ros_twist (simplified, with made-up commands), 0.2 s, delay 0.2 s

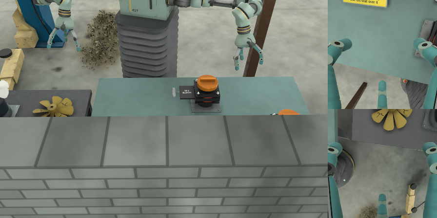R 431 -322 1073, 32 -9 -94, -9 -99 7, 142, tips 0 -82 147, 71 41 147, -71 41 147. L 334 602 1074, 21 27 -94, 81 -59 1, 116, tips 0 66 147, 57 -33 147, -57 -33 147. Base. Camera 1559 534 1979, -66 -19 -73, -27 96 -1

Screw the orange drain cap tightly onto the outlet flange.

finished: true
